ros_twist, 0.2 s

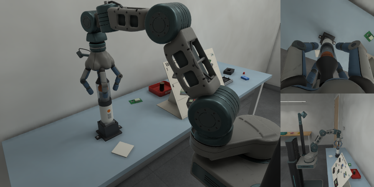R 544 285 986, 0 0 -100, -31 -95 0, 78, tips 0 -49 157, 48 0 157, 0 48 157, -51 0 157. Camera -111 568 1322, 72 -52 -46, -59 -81 -3

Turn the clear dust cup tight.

twist: {linear: {x: -0.004, y: 0.000, z: 0.010}, angular: {x: 0.00, y: 0.00, z: 0.00}}
gripper: {position: 0.087}
thumb: {thumb_x: 0.000, thumb_y: -0.025, thumb_z: 0.000}
index: {index_x: 0.030, index_y: 0.000, index_z: 0.001}
middle: {middle_x: 0.000, middle_y: 0.030, middle_z: 0.001}
ring: {ring_x: -0.019, ring_y: 0.000, ring_z: 0.002}
